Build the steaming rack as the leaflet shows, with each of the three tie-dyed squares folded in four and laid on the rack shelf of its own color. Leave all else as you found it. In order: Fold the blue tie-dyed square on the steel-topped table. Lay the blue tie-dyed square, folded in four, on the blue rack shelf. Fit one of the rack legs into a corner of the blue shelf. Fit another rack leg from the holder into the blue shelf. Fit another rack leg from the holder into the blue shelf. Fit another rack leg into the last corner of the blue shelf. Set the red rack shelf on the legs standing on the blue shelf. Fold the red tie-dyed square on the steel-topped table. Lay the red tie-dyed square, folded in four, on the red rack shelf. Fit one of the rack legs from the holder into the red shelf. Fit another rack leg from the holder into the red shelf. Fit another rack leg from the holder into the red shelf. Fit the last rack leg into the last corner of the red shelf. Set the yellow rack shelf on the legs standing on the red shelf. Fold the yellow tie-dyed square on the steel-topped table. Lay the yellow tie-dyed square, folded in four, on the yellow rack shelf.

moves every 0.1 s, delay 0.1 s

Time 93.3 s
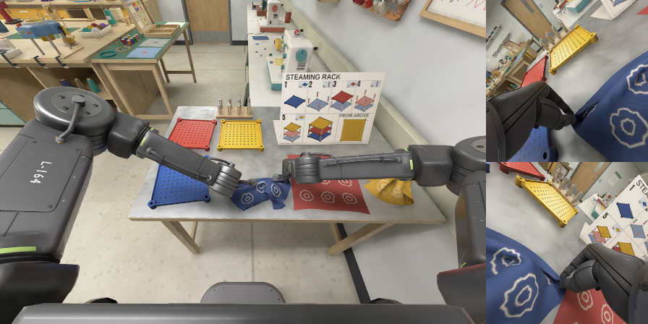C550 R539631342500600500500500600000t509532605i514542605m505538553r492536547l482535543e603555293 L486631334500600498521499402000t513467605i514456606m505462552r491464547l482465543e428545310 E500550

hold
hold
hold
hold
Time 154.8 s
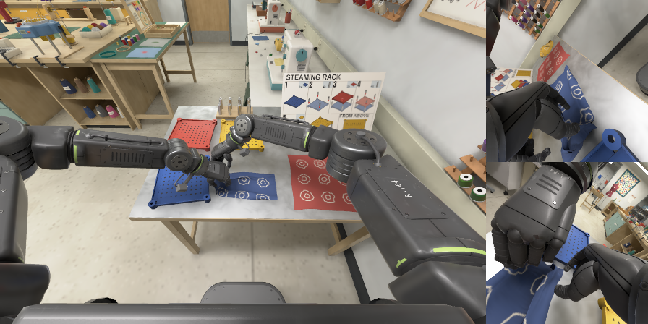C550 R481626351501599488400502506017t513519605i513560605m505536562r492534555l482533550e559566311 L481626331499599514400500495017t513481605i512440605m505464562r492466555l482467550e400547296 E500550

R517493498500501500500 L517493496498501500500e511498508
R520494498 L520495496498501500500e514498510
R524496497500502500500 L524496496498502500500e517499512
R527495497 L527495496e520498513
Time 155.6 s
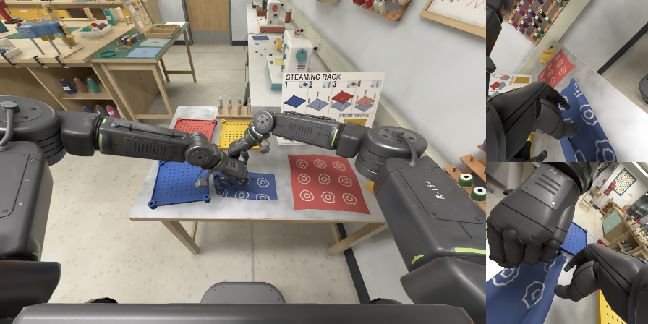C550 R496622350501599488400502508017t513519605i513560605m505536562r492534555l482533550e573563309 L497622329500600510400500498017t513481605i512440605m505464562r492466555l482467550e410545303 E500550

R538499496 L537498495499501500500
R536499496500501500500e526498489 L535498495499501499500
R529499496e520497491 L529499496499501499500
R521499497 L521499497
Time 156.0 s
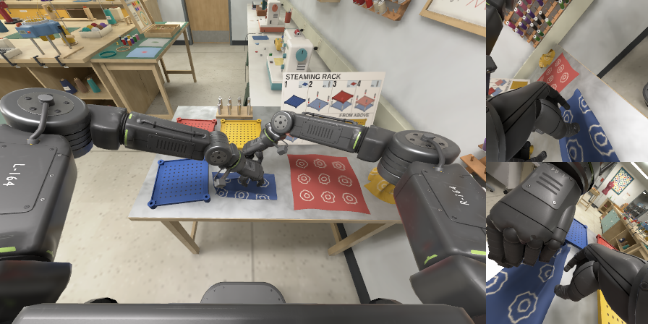C550 R509622349500599489401501510017t513519605i513560605m505536562r492534555l482533550e584563305 L509622328500600508400500500017t513481605i512440605m505464562r492466555l482467550e420544308 E500550

R511500498 L511500498
L504499498500500500500
hold
R500499499500501500500
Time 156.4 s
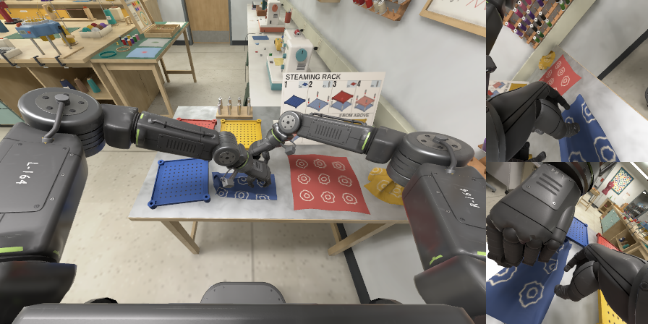C550 R513622349500599488401502510017t513519605i513560605m505536562r492534555l482533550e587562303 L513622327500600507400500500017t513481605i512440605m505464562r492466555l482467550e425545309 E500550

hold
hold
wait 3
R498500498 L499500500
hold
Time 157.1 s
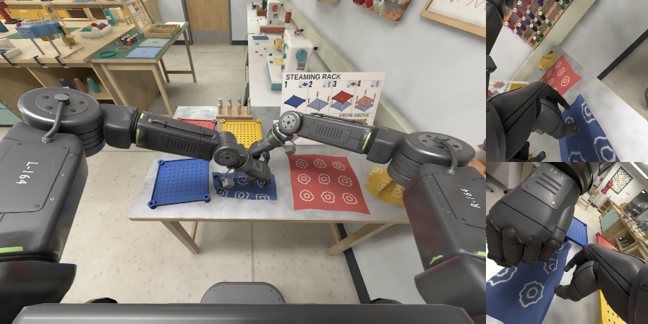C550 R513622349500599488401501511017t513519605i513560605m505536562r492534555l482533550e588562303 L513622327500600507400500500017t513481605i512440605m505464562r492466555l482467550e425545309 E500550

hold
L499499499
R500499499
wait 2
R502500499500499500500t500499500 L502501498t500501500i500499500
R505502499 L505503498
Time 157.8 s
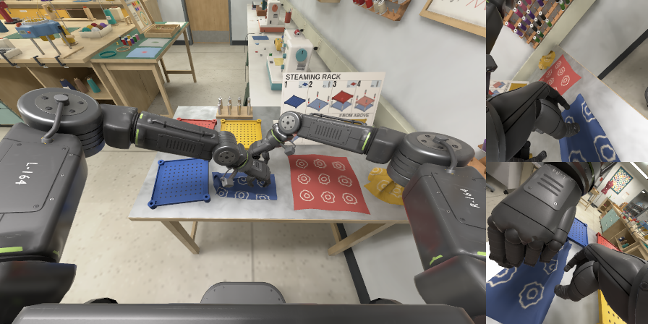C550 R513622349500599488401501511017t513519605i513560605m505536562r492534555l482533550e588562303 L513622328500600507400500500017t513481605i512440605m505464562r492466555l482467550e425545309 E500550

R510505499500498500500 L510506498499500500500
R513508498500498500500 L514508498498500500500
R515510498501497500500 L516510497498500500500
R516512498501497500500 L516512497498500500500
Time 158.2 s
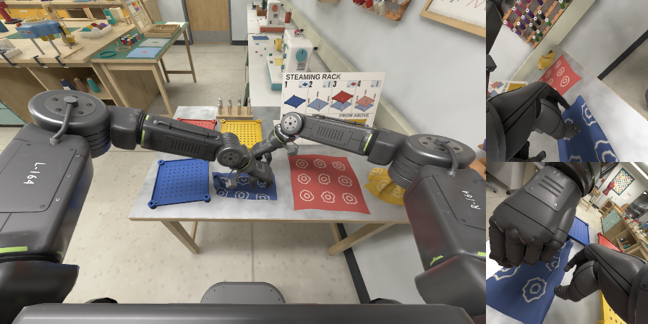C550 R516623348500599488400501509018t513518604i513560605m505536562r492534555l482533550e589563302 L515623327500600506400500500018t513482605i513439605m505464562r492466555l482467550e428547310 E500550

R514513498501497500500 L514514497498500500500
R512514498501497500500 L512515498498500500500e515512503
R510516498500497500500 L510516498498500499500
R508517498 L508516499498500499500
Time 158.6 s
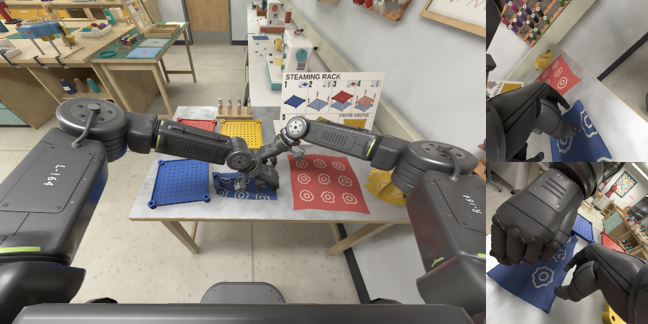C550 R520628348500599489400501505018t513518604i513560605m505536562r492534555l482533550e591566300 L520628327500600503400500500018t513482605i513439605m505464562r492466555l482467550e433551311 E500550

R506516498500499500500 L506517499498500500500
R504516498 L504516499
R503512498 L502513499499500500500
R501509498 L501509499
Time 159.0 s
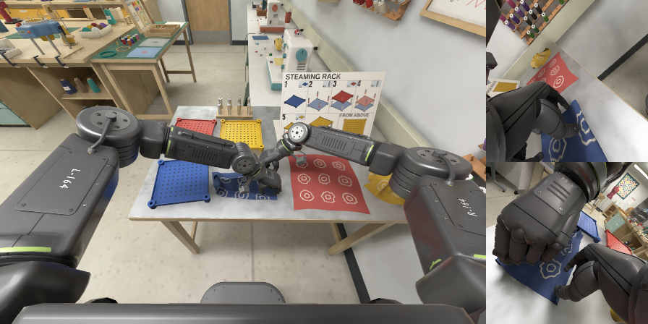C550 R523634348500599489400501504018t513518604i513560605m505536562r492534555l482533550e591569299 L523634327500600501400500501018t513482605i513439605m505464562r492466555l482467550e436555312 E500550

hold
R499502499
hold
hold
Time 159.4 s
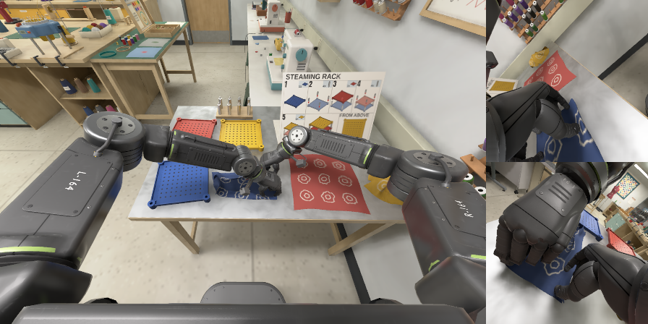C550 R523636348500599489400501504018t513518604i513560605m505536562r492534555l482533550e591571299 L523636327500600500400500501018t513482605i513439605m505464562r492466555l482467550e437558312 E500550

R500499499
hold
R500500499 L499501499
R499502499 L499503499
R499504498 L499505499
R499505498 L500505498
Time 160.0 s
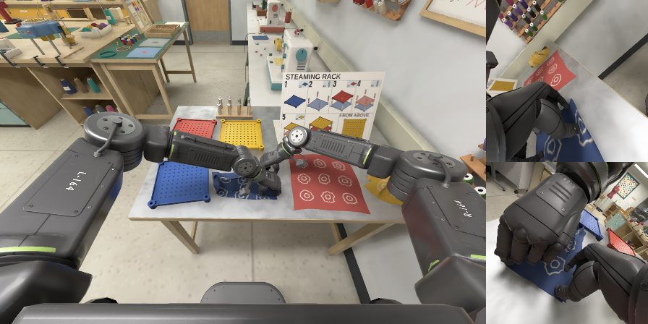C550 R523637348500599489400501504018t513518604i513560605m505536562r492534555l482533550e591571299 L523637327500600500400500501018t513482605i513439605m505464562r492466555l482467550e437558312 E500550

R500505498i500501500 L500506498
R500506499
Lt500499500
Rt501501500 L499505499i500500501
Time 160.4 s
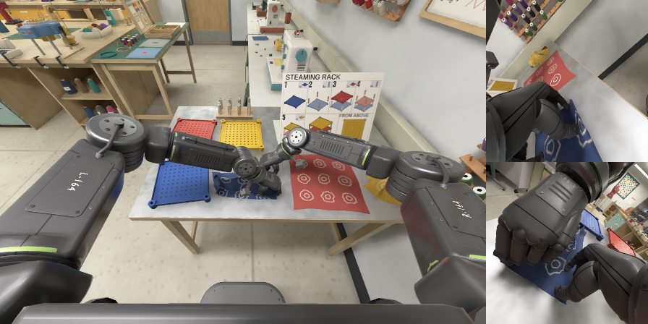C550 R524637348500599490400501504018t512518604i513560605m505536562r492534555l482533550e590571300 L524637327500600501400500500019t512483604i512439605m505464562r492466555l482467550e437559312 E500550

hold
R500505498i500502501
Li501500500
Lt501498500
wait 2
Rt501503500i500498500 Lt500496500i500502500
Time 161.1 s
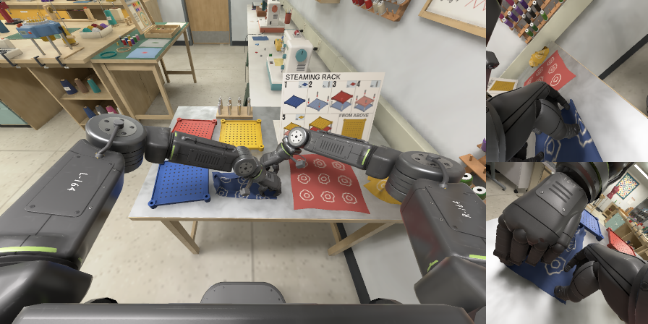C550 R523637348500599490400501504018t512517604i513559605m505536562r492534555l482533550e590571300 L524637328500600501400500500019t513483604i513440605m505463562r492466555l482467550e437559312 E500550

Rt500505500i500496500 Lt500495500i500504500
Ri500495500 L499504499
R501504499t500505500 Lt500495500i500505500
Rt500505500i500495500 Lt500495500i500505500
R501505499i500495500 Lt500495500i500505500
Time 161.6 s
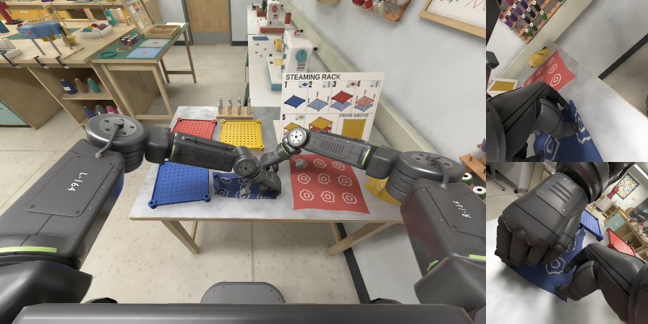C550 R523637348500599489400501504013t512521604i513557605m505536562r492534555l482533550e590572300 L524637328500600501400500500015t512480605i512442605m505463562r492466555l482467550e437559312 E500550

Rt500505500i500494500 L499505499t500495500i500506500
Ri501494500 Lt500494500i501506500
Rt500505500i501494500 Lt500494500i501507500
R501505499t500505500i501493500 L499504499t500494500i501508500
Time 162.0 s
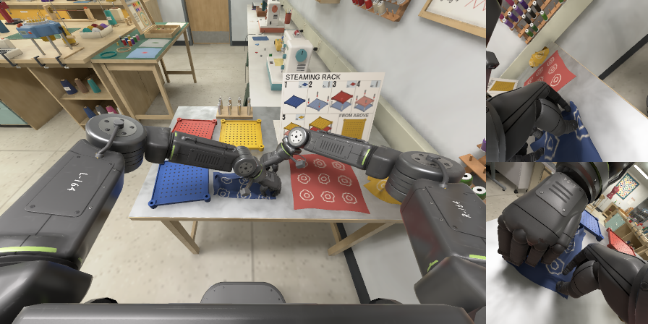C550 R523637348500599489400500504006t513525605i513552606m505536562r492534555l482533550e590572300 L524637328501600501400501500008t512475605i512446606m505463562r492466555l482467550e437559312 E500550

Rt500505500i501493500 Lt500493499i501508499
Rt500505500i500498499 L499505499t501493499i501503499
R501505499t500505500i500499499 Lt500493499
Rt500506500i500500499
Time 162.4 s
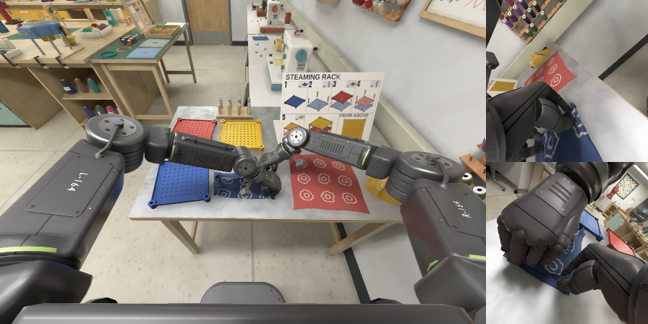C550 R523637348500599489400500504000t513530605i513547606m505536562r492534555l482533550e590572300 L524637327501600501400501500000t512470605i513450606m505463562r492466555l482467550e437559312 E500550

R500504499t499502499i500499499 Lt501495500
Rt500507498i502489497m500500499 Lt501495500
Rt501512495i503484494m500500497r500500498l501500498 Lt501497499i500502499
R500505499t501515494i503482492 Lt501491497i501509498m500500499r500500499
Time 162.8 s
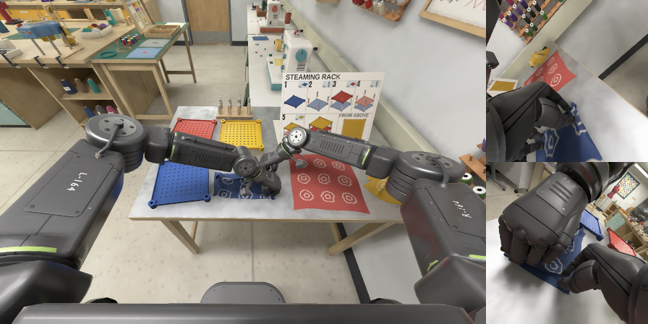C550 R524637348501599489400501504000t513531605i514544606m505536562r492534555l482533550e590571300 L524637327500600501400500500000t512467605i513450606m505463562r492466555l482467550e437559312 E500550

Rm500500497r500500497 Lt502487495i502514496m500500497r500500497l500500498
Ri503483493m500500497l500500498 L499504499t502485494i502514495l501500498
Rr500500498 Lm500500497
Rm500500497r500500498l500500498 Lm500500497r500500498l501499498
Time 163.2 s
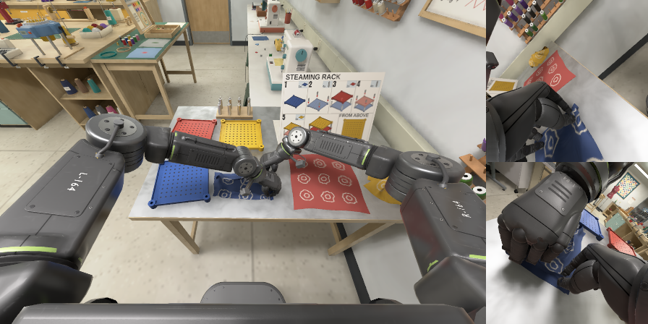C550 R523637348500599489400501504000t514532604i514544606m505537558r492534552l482533547e590571300 L524637327500600501400500500000t512466605i514453605m505463560r492466553l482467548e437559312 E500550

Rr500500498l501501498 Lr500500498l500500498
Rm500500497r500500498 L499505499m500500497r500500498l500500498
Rr500500498l500500498 Lr500500498l500500498
Rr500500498l500500498 Lm500500497r500500498
Rm500501499r500501498 Lr500499498l500499498
Rm500501499l500501499 L499504499m500500498
Lm500499498r500499499
Rr499501499 L499505499r500499499l500499499
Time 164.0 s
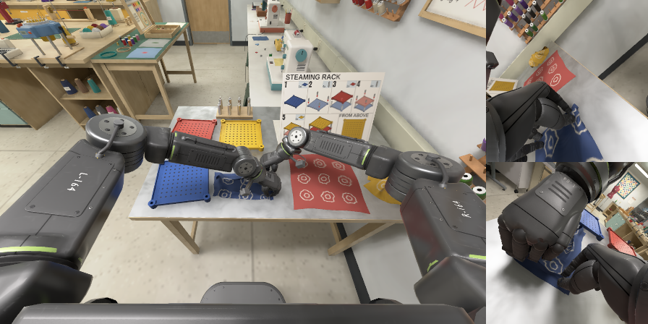C550 R523637348501599489400501504000t513531604i514543605m505538553r492535548l482534543e590571300 L524637327500600501400500500000t512466605i514453605m506463554r492466548l482466544e437559312 E500550

hold
hold
Rr500501499 Lr499499499
L499504499
R500506499
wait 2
R500504499t501515495 L498503499t502486495
R500502498i503485493 L498501499i502511496
R499499498t501514496i503485494 L498498499t502487495
R499495498500500501500i503486494 L497494499
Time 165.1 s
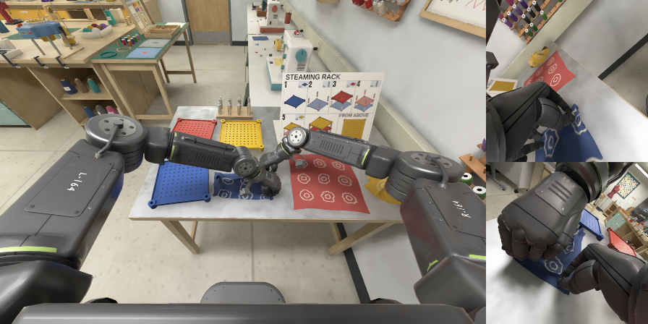C550 R523637348501599489400501504000t513531605i514543606m505538553r492536547l482535543e590571300 L524637327500600501400500500000t512466605i514453605m506462553r491464547l482465543e437559312 E500550

R498491498t501513496 L496490499i502510496
R497487498 L496487499t502488495
R496485498t501515495 L496486499
R496485499 L497486499499499500500t501488496
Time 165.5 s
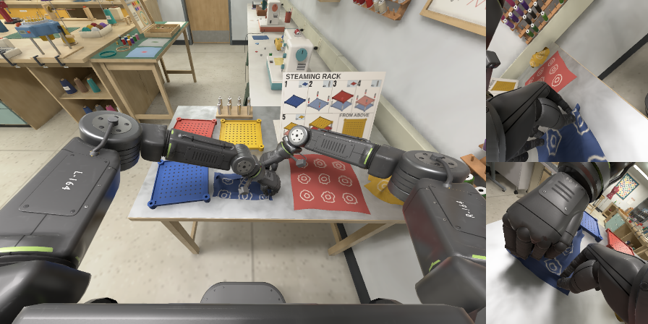C550 R523635347500599489400500504000t513530605i514542605m505538553r492536547l482535543e591570299 L523634327500600500400500501000t512466605i514453605m506462553r491464547l482465543e435557311 E500550

R497486499 L497486499
R497487499 L497487499
R497488499 L496488499
R497489499 L497489499
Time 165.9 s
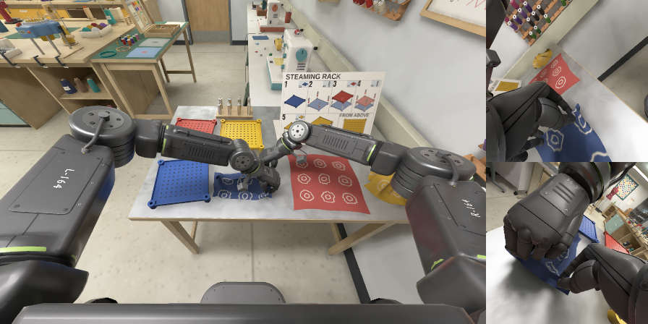C550 R522630347500599489400500503000t513530605i514542605m505538553r492536547l482535543e592568299 L522630327500600499400500500000t512466605i514453605m506462553r491464547l482465543e434554311 E500550

R498491499 L497491499
R499493498 L498493499
R499496498500500501500 Le500496500
hold
